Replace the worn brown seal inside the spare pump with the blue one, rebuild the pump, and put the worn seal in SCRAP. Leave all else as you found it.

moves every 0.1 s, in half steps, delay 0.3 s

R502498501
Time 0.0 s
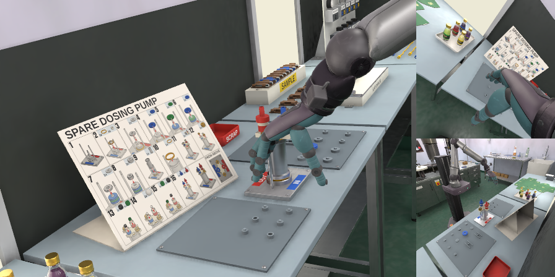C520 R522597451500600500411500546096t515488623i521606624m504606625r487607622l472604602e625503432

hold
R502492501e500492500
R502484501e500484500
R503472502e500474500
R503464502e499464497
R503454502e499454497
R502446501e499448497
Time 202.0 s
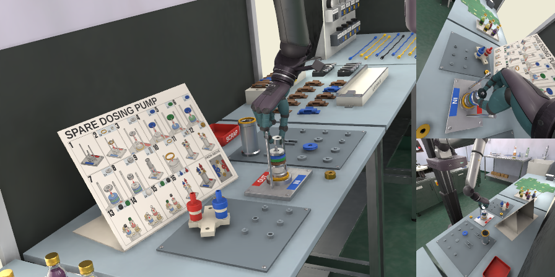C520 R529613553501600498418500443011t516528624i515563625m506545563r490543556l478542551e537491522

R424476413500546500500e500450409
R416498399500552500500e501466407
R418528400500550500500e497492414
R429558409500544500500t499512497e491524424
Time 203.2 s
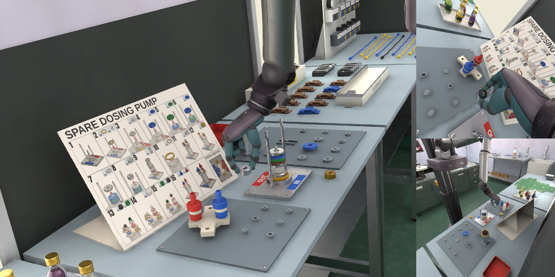C520 R505626526501600497402501483011t513528624i515563625m506545563r490543556l478542551e534498498

R501534498
R503528499
R503524499
R502520501
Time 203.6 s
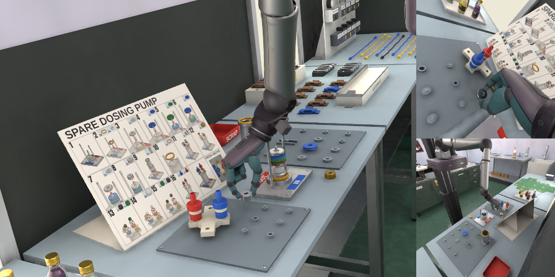C520 R504638524501600498401500483011t513528624i515563625m506545563r490543556l478542551e534507498

R504514502
hold
hold
hold
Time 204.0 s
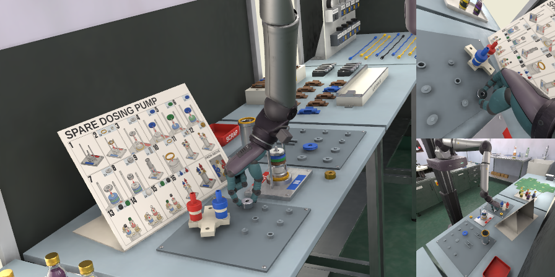C520 R505642524501600498401500483011t513528624i515563625m506545563r490543556l478542551e534510499

hold
Rt501506499i501493498
Rt499500500i500499500
Rt500498500i500502500
Rt500496500i500504500
Rt501494500i500507500m500500502r500499502l500499501
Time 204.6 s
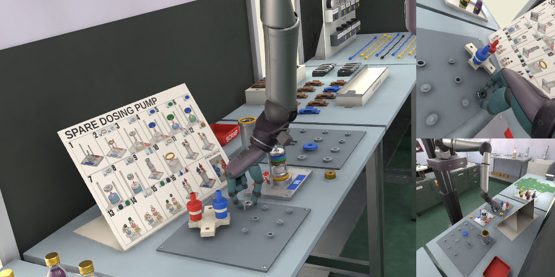C520 R505643524501600498401500483011t513528624i515563625m506545563r490543556l478542551e534511499

Rt502495500i500507500m500500506r500500504l501497503
Rm500498507r500499504l500499504
Ri500503501m500499507r501497504l500500505
Rm500500505r500498504l501499505
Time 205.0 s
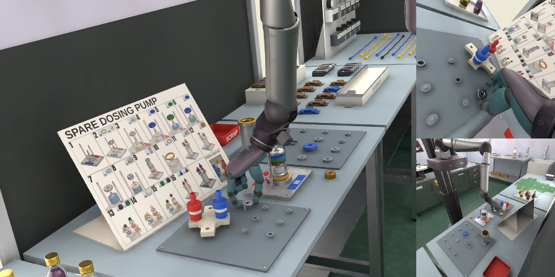C520 R505643524501600498401500483020t513522624i515569625m506545564r490543557l478541551e534511499

Rr500499505
R502490501m500500502l501499503
R502478501t501500501
R502462501r500500501
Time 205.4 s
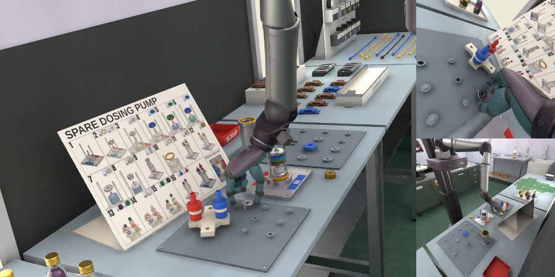C520 R505643524501600498401500483023t514520624i515572625m506543573r490540563l478539557e534511499

R504450502
R507432504502498501500e498442487
R509410509502496501500
R513386514502496501500
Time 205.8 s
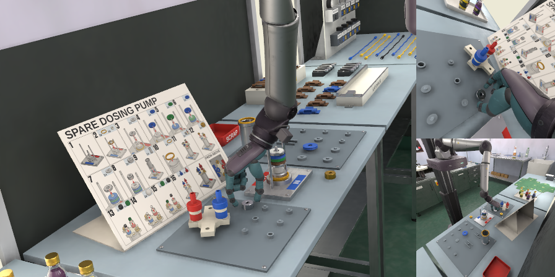C520 R504640524501600498401500483023t515520625i515573626m507543574r490540566l479539559e534508499

R516370516502496501500e511384492
R527364526502494501500e517382493
R539368542502494501500
R557392563504494500500
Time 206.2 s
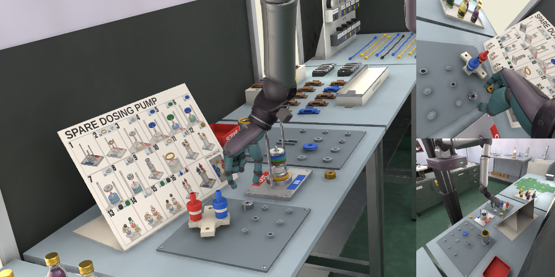C520 R506625526500600499402500481023t515520625i515573626m507543574r490540566l479539560e534492497

R574424586504494500500
R585458599503494499500e506484565
R588480602503494499500e501508573
R578494590e499518568
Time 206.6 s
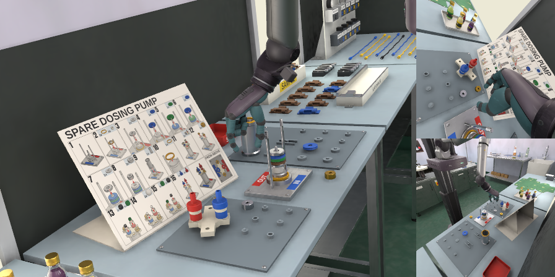C520 R512605533499600501402499478023t515520625i515573626m507543574r490540566l479539560e537476500

R564500571502496501500e500520559
R543500546
R525500525
R512500511
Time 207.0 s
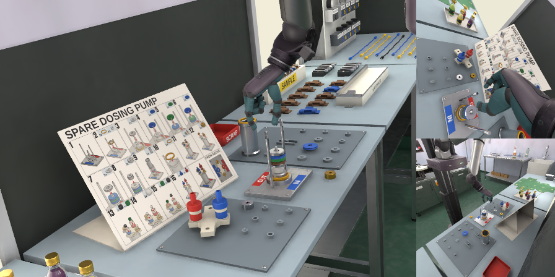C520 R525601548499600503403500475023t515520625i515573626m507543574r490540566l479539560e538478511

hold
hold
hold
hold
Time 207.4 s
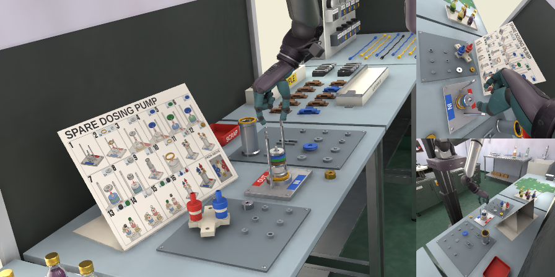C520 R528602553499600503403500474023t515520625i515573626m507543574r490540566l479539560e538479514

Rt500497500i500505500m499500504
Rt500487501i502515501m499503520
Rt500476500i505525500m498524542
Rt500473498i506522499m500555544
Rt500480497i506516498m501553527
Ri504508498m502538507
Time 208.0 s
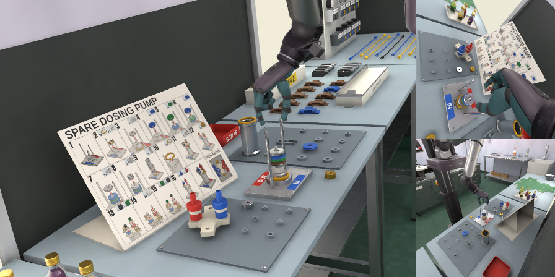C520 R528602553499600503403500474037t515512626i516584627m506544588r490540566l479539560e538479514

Rm501516500
hold
hold
hold
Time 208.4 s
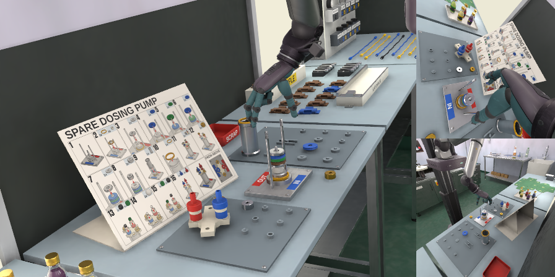C520 R528602553499600503403500474096t515488623i523605624m506602625r490540566l479539560e538479514

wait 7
R503506499t500513502i500488502m500492500
R503516499t500517502i500484501m500488500
R503528499t500515501i500486501m500488500
R502538501t500510500i500490500m500488500
R502544501t500510500i500490500m500488500
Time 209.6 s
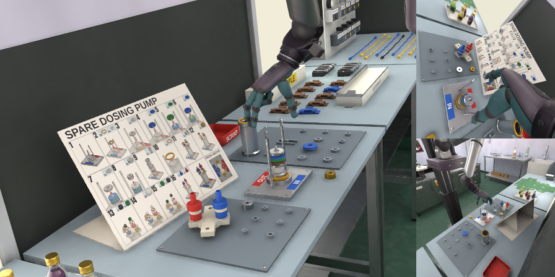C520 R528602553499600503403500474090t515495624i524598626m506601625r490540566l479539560e538479514

R502548501t500506500i500497500m500489500
R504550500t500504500i500496500m500495500
R503548499t500500499i500499500m500500499e495550509
R504544500t500505499i500496499m500499499r500500499l500500499
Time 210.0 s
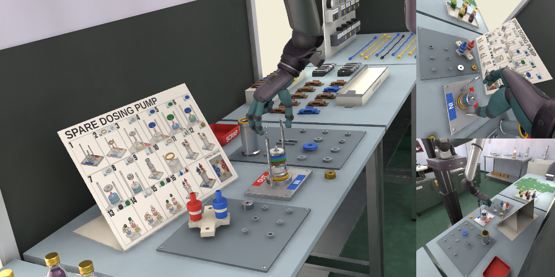C520 R528609553499600503403500474057t515511625i524583626m506583625r490540566l479539560e537485516

R503540499t500501500i500499500m500498500r500500501l501500500
R503532499t500505500i500497500m500495500r500500499l500500499
R503526499t500499500i500501500m500499500r500500501l500500501
R502520501m500501500
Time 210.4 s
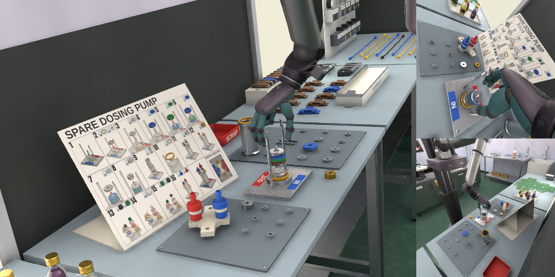C520 R528617553499600503403500474051t515514624i524580625m506581625r490540566l479539559e536492517

R502516501i500501500
R502514501
R502512501t500506500i500494500m500494500
R502510501t500512500i500488500m500489500
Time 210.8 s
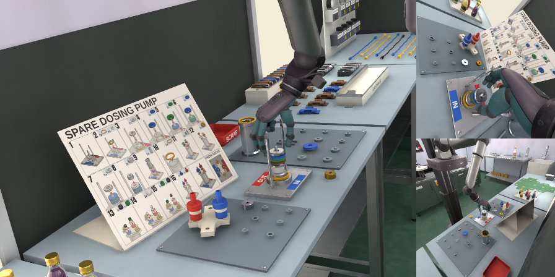C520 R529621553499600503403500474052t515514624i524581625m506580625r490540566l479539560e536496518

R504510502t500512500i500488500m500489500
Rt500503500i500496500m500496500
Rt500502499i500501499m500502499r500500499l500500499
Rt501507498i499499499m500500499r500500497l501500497
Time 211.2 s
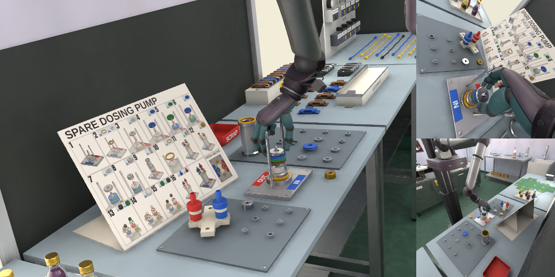C520 R528623553499600503403500474037t515521624i524572626m506573625r490540566l479539560e536497519

Rt501510498i499497499m500498499
Rt501508499r500500497l501501497
Rt501509499i500494499m500495499r500500497l501500497
Ri500493499r500500497l501500498
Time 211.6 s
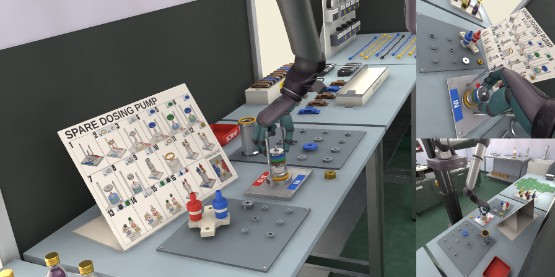C520 R529623553499600503403500474035t515522624i523573625m506573624r490540564l479539557e536498519

Rt500509498m500495499r500500497l500500498
R503494499t500510498r500500497l500500498
R503482499l500500498
R503462499r500501498l500501498
R502438501
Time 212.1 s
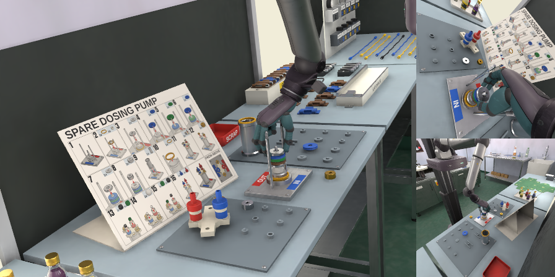C520 R529623553499600503403500474035t515522624i524571625m506572624r490540560l479539554e536498519

R502416501e504430480
R503402499t501510498r499501499l500501499e507418474
R517406511500504500500e510424485
R541422534500512500500e515442510
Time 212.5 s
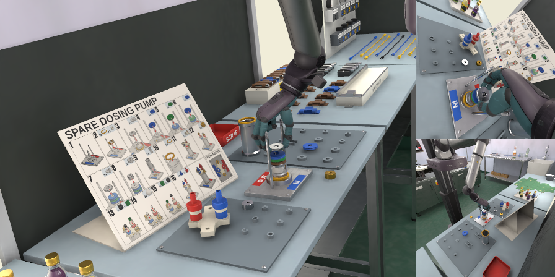C520 R529619553499600503403500474035t515522624i524571625m506572625r490541558l479540552e536494518

R568448560500520500500t502510498r500501499l500501499e516468541
R591472579500526500500e518494567
R605492591500530500500e519516583
R612510595500534500500e522534594
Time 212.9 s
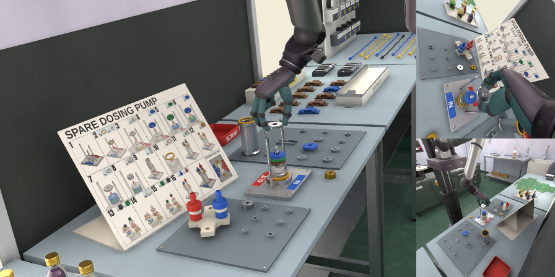C520 R532603556499600503403500478035t515522624i524571625m506572625r490541557l478541551e538480517

R610530594500534500500e527550601
R606550590500534500500e532566604
R600570584500532500500e538580602
R593584580500530500500e541588595
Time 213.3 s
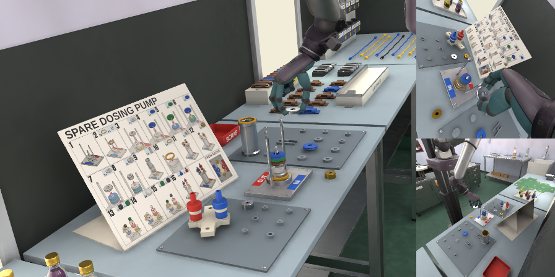C520 R548602570499600503400500494035t516522624i524571625m506572625r490542556l478542551e541484532

R586592572500528500500e547592589
R578590565500526500500
R568578555500522500500
R554560543500518500500
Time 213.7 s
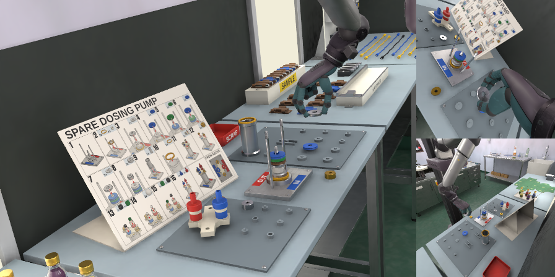C520 R562611582500600503401500510035t516522624i524571625m506572625r490542556l478542551e546494544

R537540529503512499500
hold
R509508505
R503502499500502500500
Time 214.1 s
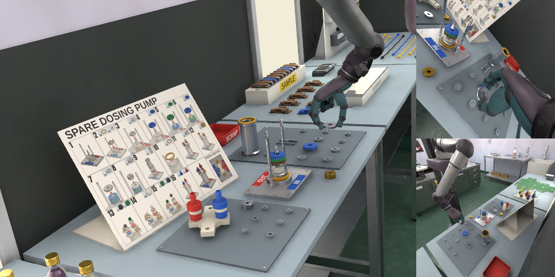C520 R574625593500600502403500524035t516522624i524571625m506572625r490542556l478542551e555508557

hold
hold
hold
R501520498
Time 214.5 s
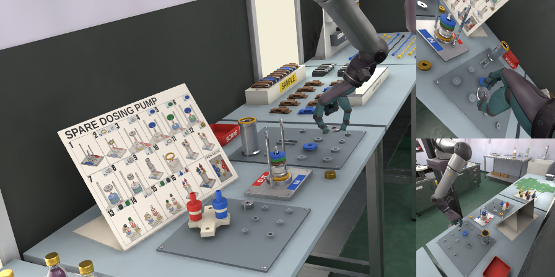C520 R575627594501600503403500526035t516522624i524571625m506572625r490542556l478542551e556509558

R503542499e508538502
R504560497e512556502
R504562497
R502552496
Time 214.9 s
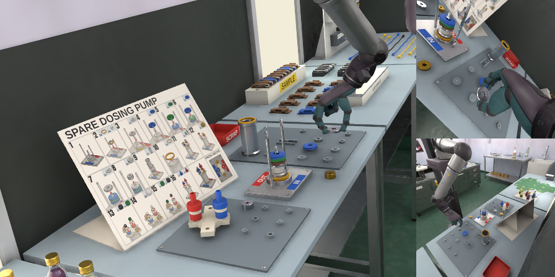C520 R575630594501600503403500526035t516522624i524571625m506572625r490542556l478542551e556511558

R501536498t500510498i499494499r500501500
R501526498
R501518498
R501512498
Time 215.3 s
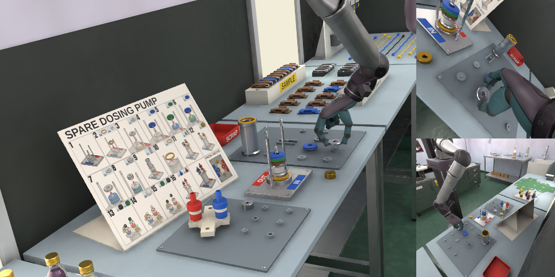C520 R575638594501600503403500526035t516522624i524571625m506572625r490542556l478542551e558517558

hold
hold
hold
Rt500508499i499495500m500497500
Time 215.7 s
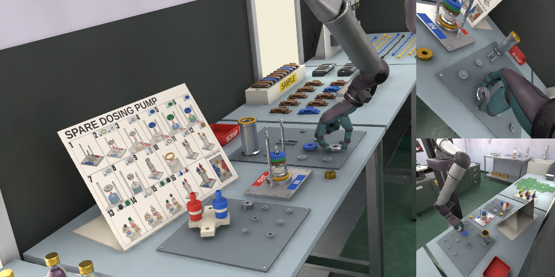C520 R575642594501600503403500526035t515522624i524571625m506572625r490543556l478542551e559520559

Rt500503500i500498500m500499500
Rt500499500i500501500m500501500
Rt500497500i500503500m500503500
Rt500495500i500505500m500505500
Rt500493500i500507500m500507500r500499502l500498504
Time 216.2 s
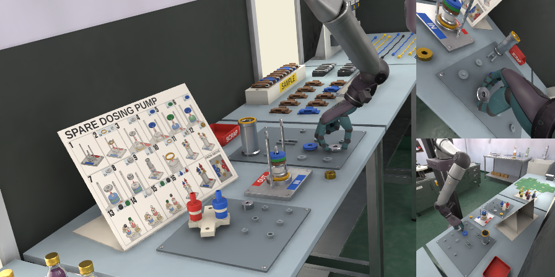C520 R575642594501600503403500526036t515521624i524572626m506572625r490543556l478542551e559521559

Rm500505500r500498506l500499503
Rr500499504l501498506
Rl501500503
Rr500500502l500500503
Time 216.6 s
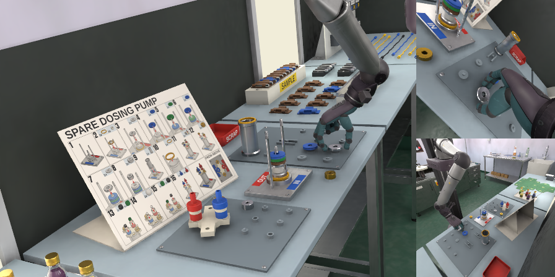C520 R575642594501600503403500526050t515514624i524579626m506579625r490542559l478541553e559521559

Rl500500502
Rr500500502
R503496499r500500502
R503484499r500500502l500500501
R501468498r500500502
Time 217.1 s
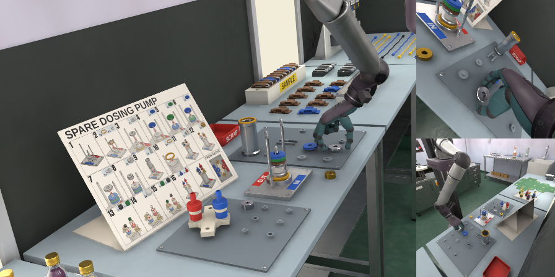C520 R575642594501600503403500526052t515513624i524580626m506580625r490541563l478540558e559521559

R494450494500498500500
R487436486500494500500r500499501l501499501
R470422472500488500500r500499501
R455410457500484500500e452422454
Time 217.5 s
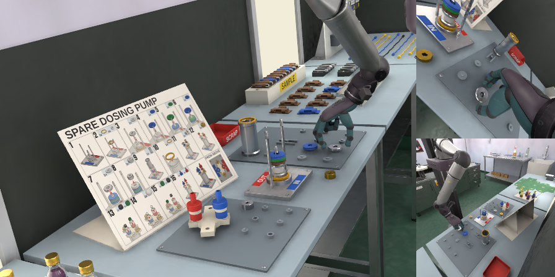C520 R575639594501600503403500526052t515513624i524580626m506580625r490541565l478540559e558519559

R441400445500480500500e445412438
R433392439500476500500
R427392433499474502500
R425394429499474502500
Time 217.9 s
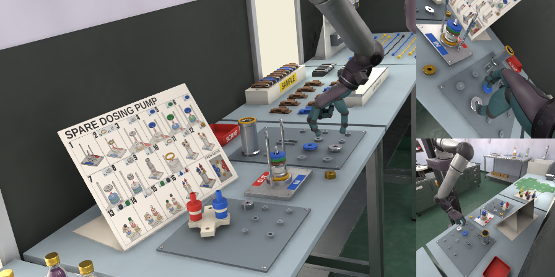C520 R569624588501600503402500519052t515513624i524580626m506580625r490540566l479539560e551506552

R417408423500472500500e463408405
R411426417500470500500e465422397
R400450411498468499500e469440394
R396472407498466499500
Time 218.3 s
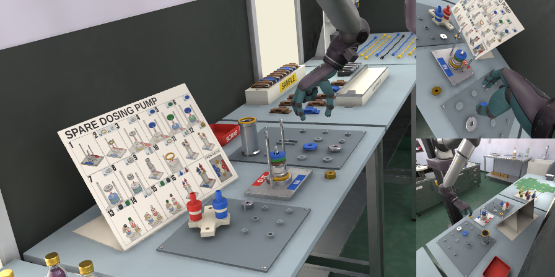C520 R556607577500600504400500504052t515513624i524580626m506580625r490540566l479539560e544489539

R398486408498468499500
R407496415499470502500
R425498432499476502500
R445500450499482502500
